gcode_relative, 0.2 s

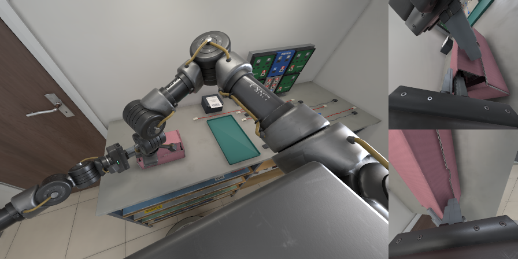R 454 49 105, 32 23 -92, -95 6 -31, 0. L 515 68 107, 36 -91 -22, -38 8 -92, 6. Base. Camera 123 -30 605, 60 -26 -76, -39 -92 0

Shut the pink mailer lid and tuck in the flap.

T1 G91 G1 X11.1 Y-13.0 Z26.6 A0.3 B3.5 C-0.4 S1.4
T2 G91 G1 X0.0 Y0.0 Z0.0 A0.0 B0.0 C0.0 S0.3
